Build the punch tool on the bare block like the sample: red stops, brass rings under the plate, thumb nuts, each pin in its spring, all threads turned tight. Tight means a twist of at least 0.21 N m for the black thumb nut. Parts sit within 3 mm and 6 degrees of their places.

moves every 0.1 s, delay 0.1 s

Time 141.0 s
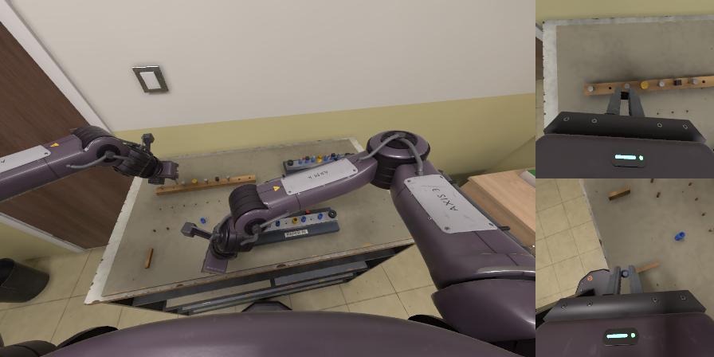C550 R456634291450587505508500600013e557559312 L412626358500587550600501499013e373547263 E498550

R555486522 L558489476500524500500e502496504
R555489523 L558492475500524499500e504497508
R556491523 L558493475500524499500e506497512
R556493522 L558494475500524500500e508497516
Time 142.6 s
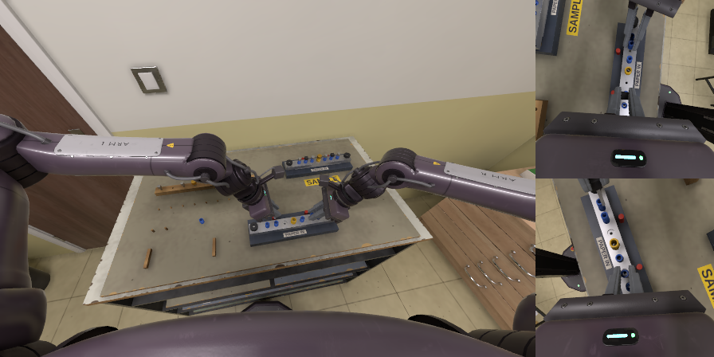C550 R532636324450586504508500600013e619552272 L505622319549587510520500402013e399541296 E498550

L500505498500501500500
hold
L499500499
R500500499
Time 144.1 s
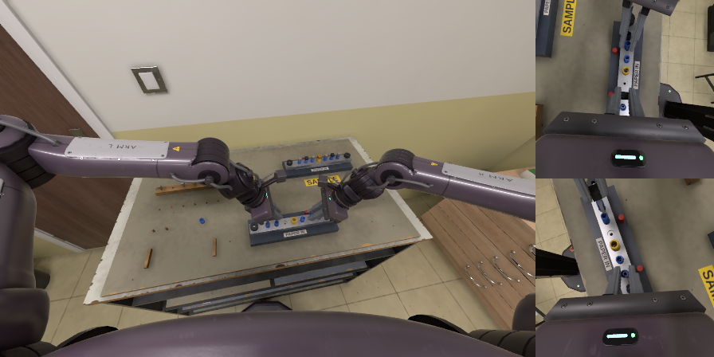C550 R532636324450587504508500600013e619552272 L505625319549587509518500402013e401543297 E498550

R500504498 L500506499
R499504498 L500508498
R499503499 L499509498
R499502499 L499513498
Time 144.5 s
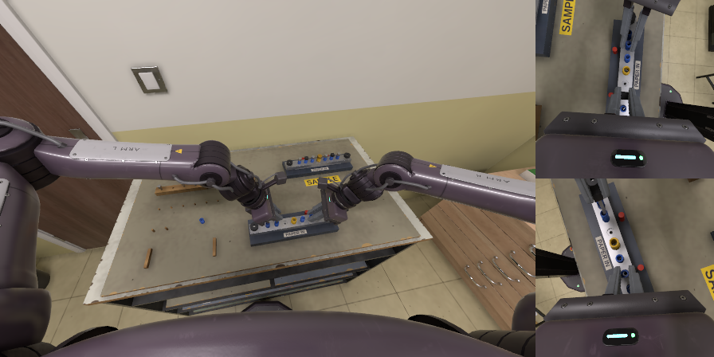C550 R532638324450587504508500600013e619552273 L506627319549586509518501402013e402544297 E498550

R499502500 L499517498
L498521498
L497523498
hold
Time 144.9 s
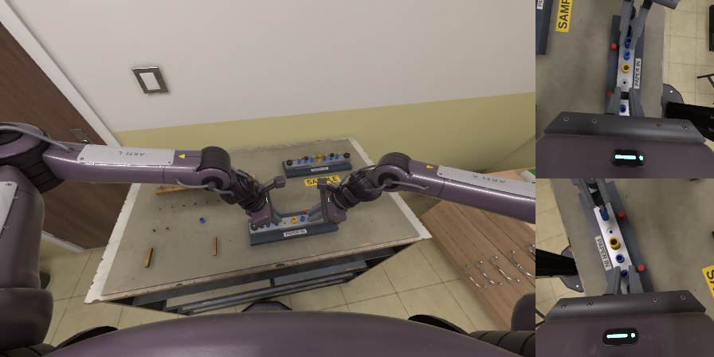C550 R532639324450586504508500600013e618553274 L505632319550586509518500402013e401546298 E498550

L498501498
hold
hold
hold
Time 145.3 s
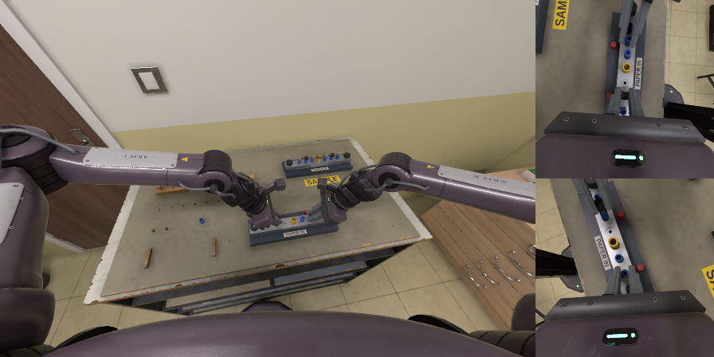C550 R532639324450586504508500600013e618553273 L506633319550586509518500402013e402548298 E498550

L498502498
L498505498
L498504499
L498502499
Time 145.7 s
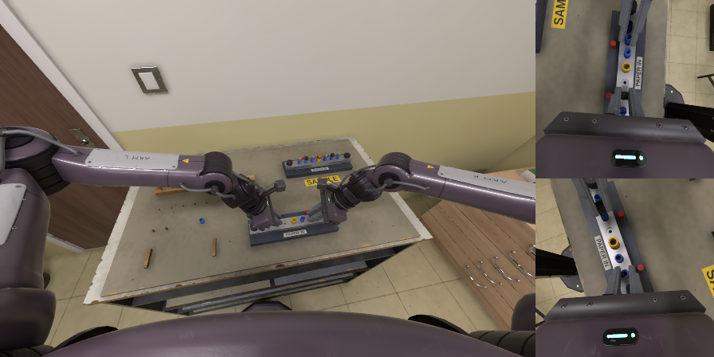C550 R532639324450587504508500600013e618553273 L506634319550586509518500402013e402548298 E498550

hold
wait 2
R499499499500500500514 L498500498500500500513
hold
hold
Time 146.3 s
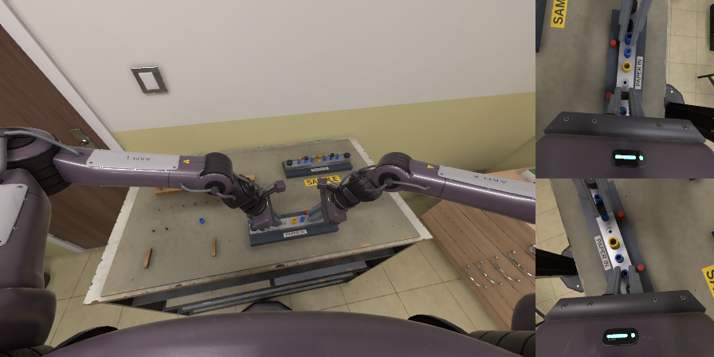C550 R532639324450586504508500600013e618553273 L506635319550586509518500402013e402549298 E498550

L498499499500500501500
hold
L499499499
R499493499 L497494500
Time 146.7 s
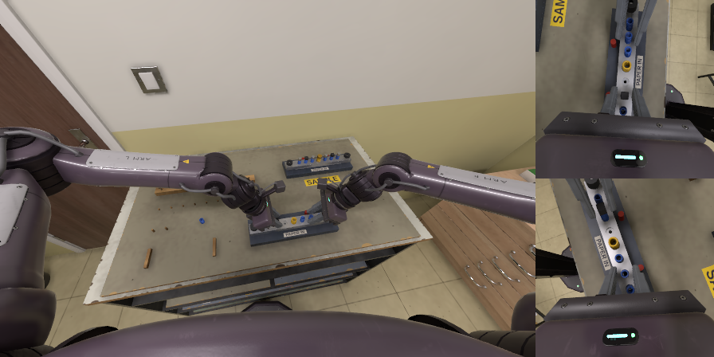C550 R532639324450586504508500600027e619553273 L505635319549587509518500402026e402548298 E498550

R497483500 L494483501
R487479506500502500500e494492510 L481480507
R470484516500506500500e485491527 L463485516
R456490526500508499500e473497540 L448492524
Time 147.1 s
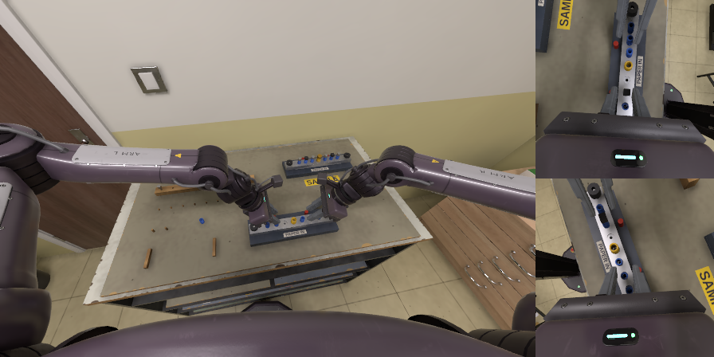C550 R529633325450586505510500600027e617551274 L501629321549587509518500402026e398545296 E498550

R449494530500509499500e466501543 L440496528e469494473
R448496531500510500500e463501542 L439498529
R449497530500510500500 L441498528
R450499529501510500500 L441501526
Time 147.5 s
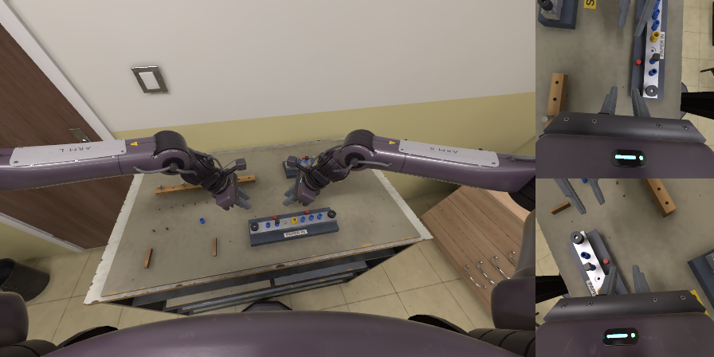C550 R509630338452587511523501597027e605550291 L477627333550586509518500402026e386543283 E498550

R450500530501510501500 L440502527
R450501531501510500500 L440503528
R449502531501510500500 L441504529
R450503530501510500500 L441505529
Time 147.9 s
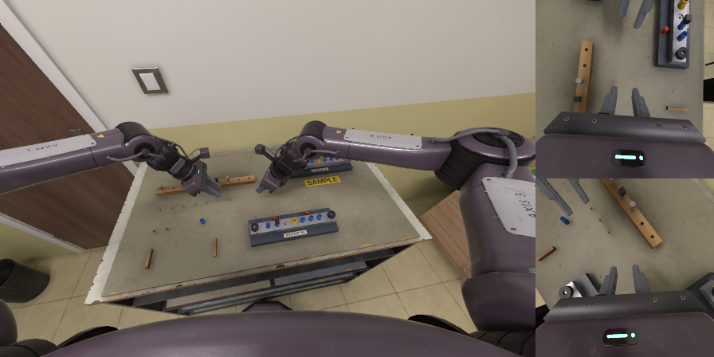C550 R486631352454587518538500593027e583553306 L450629345550586509518500402026e380543276 E498550

R451504531501510500500 L442507527
R455506528500509500500 L446508525
R461507524500508500500 L453509522
R471507519501506500500 L465510517
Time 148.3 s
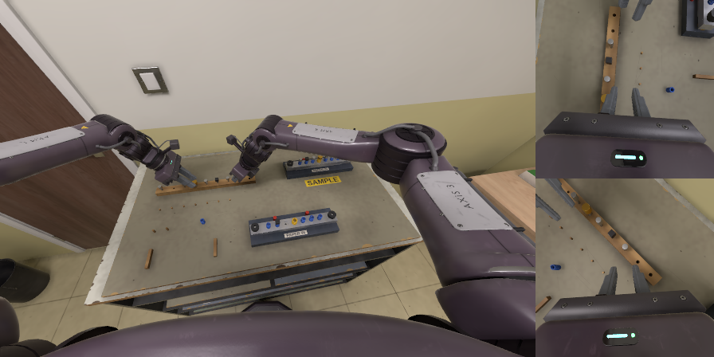C550 R464633365457587525551501586027e557555311 L424632358550586509517500402026e382544278 E498550

R482507513501504501500 L477510511
R491507508501503501500 L487507506
R497505503 L495505501
R500502500 L499503499
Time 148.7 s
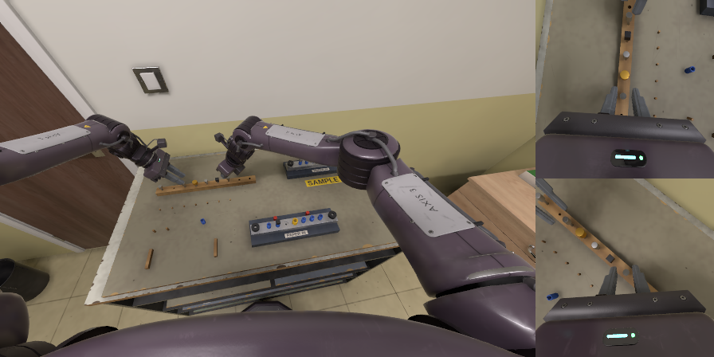C550 R454637372459587528557501582027e543558310 L412637363550586509517500402026e387546284 E498550

hold
hold
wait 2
L502499499
R504500498 L504499498
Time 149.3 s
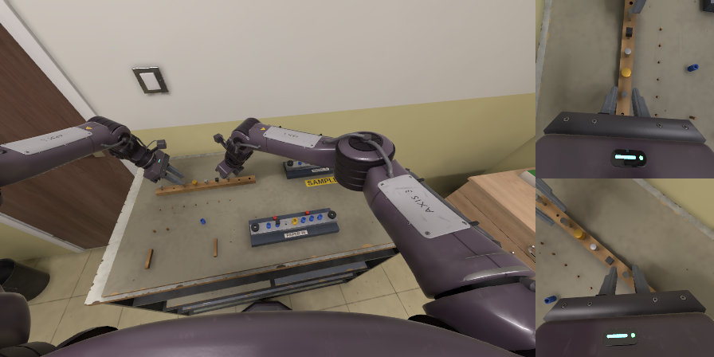C550 R453638372459587528557500582027e542559310 L411638364549587509518500402026e387547284 E498550

L504498498
R503499498
hold
hold
